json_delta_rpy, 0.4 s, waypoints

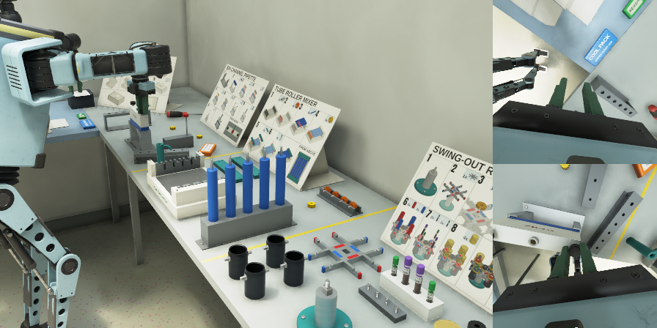R 459 -153 971, 0 0 -100, 7 -100 0, 20. L 418 267 993, -1 1 -100, 100 1 -1, 30. Base. Camera -666 -1689 1508, 69 61 -38, 66 -75 0

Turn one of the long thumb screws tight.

{"right": {"position": {"x": -0.1, "y": 0.0, "z": 0.0}, "rotation": {"roll": 0.0, "pitch": 0.0, "yaw": -52.7}, "grip": 0.00}, "left": {"position": {"x": 0.0, "y": 0.1, "z": -0.3}}, "base": {"forward": 0.1, "left": -0.2, "turn_left": 0.0}}
